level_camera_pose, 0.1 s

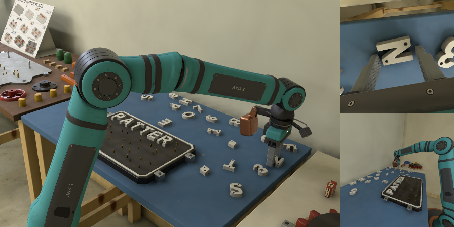R 359 638 988, 0 100 0, -58 0 -82, 58. Camera 652, 2 44 90, 100 -4 0
R590659497500600500442500418058

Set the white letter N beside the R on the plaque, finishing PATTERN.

R590660497500600500442500418040
